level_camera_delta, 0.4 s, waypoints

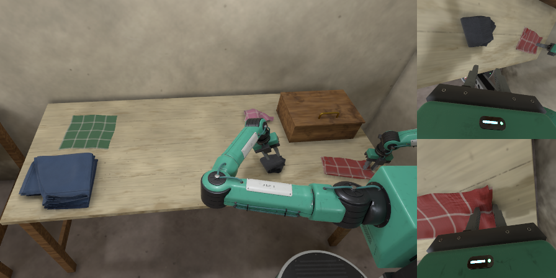R 870 1156 884, -3 100 0, 99 3 -9, 31. L 327 999 823, 50 86 0, 86 -50 0, 39. Base. Camera 1169, 3 74 67, 100 -3 0

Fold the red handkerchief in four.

R493502500500500500491 L500500500 B500500500
